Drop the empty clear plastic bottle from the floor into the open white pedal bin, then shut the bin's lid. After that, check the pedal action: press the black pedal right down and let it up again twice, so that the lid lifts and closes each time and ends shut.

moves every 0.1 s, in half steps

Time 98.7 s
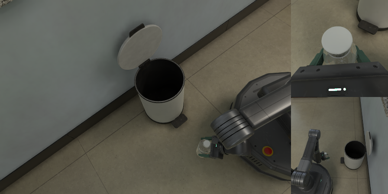C565 R533799303431570518525500597079e545671292

R502498499500500500497
hold
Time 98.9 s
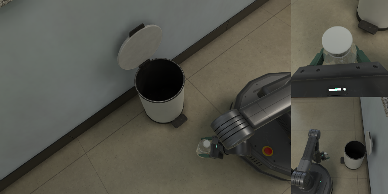C565 R534798303431570518525500597079e545671292

hold
hold
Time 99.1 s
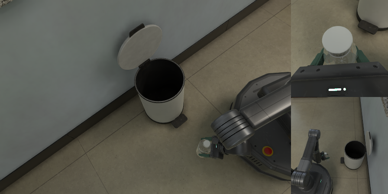C565 R534798303431570518525500597076e545671292

R500500500498500501497
hold
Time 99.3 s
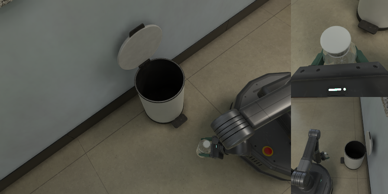C565 R534799303431570518525500597073e545671292

R501500502500500500497
hold
